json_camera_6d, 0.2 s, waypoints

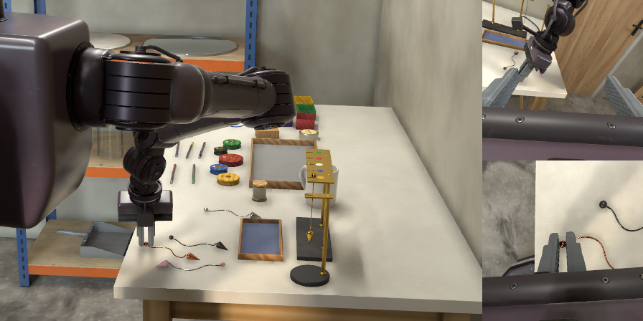R -203 168 1688, -6 78 62, 99 -1 11, 9. L -421 -16 1609, 92 30 -24, -26 3 -97, 110. Camera 750, 3 -94 -33
{"right": {"position": [-0.203, 0.168, 1.688], "rotation": [-0.087, -0.627, 0.774, 0.994, -0.007, 0.106], "gripper": 0.009}, "left": {"position": [-0.421, -0.016, 1.609], "rotation": [0.280, -0.954, -0.108, -0.257, 0.034, -0.966], "gripper": 0.110}}

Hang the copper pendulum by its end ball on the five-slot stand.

{"right": {"position": [-0.188, 0.145, 1.673], "rotation": [-0.075, -0.626, 0.776, 0.996, -0.004, 0.093], "gripper": 0.006}, "left": {"position": [-0.421, -0.016, 1.608], "rotation": [0.281, -0.954, -0.109, -0.257, 0.035, -0.966], "gripper": 0.110}}
